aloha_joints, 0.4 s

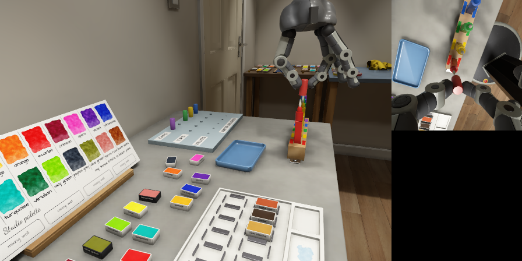R joints -99 21 -60 138 17 45 132, 305 232 194, -3 -5 -100, -60 -80 5, 9, tips 0 -16 175, 30 94 176, 0 16 177, -30 96 176. Torso joints 829. Base. Camera -135 738 302, 84 -42 -34, -46 -89 -4
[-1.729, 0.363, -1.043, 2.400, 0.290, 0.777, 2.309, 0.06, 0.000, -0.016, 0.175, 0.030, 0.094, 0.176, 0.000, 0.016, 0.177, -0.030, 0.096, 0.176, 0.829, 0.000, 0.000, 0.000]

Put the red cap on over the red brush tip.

[-1.640, 0.415, -0.993, 2.337, 0.281, 0.887, 2.235, 0.00, 0.000, 0.012, 0.159, 0.030, 0.094, 0.176, 0.000, -0.029, 0.149, -0.030, 0.095, 0.176, 0.829, 0.000, 0.000, 0.000]
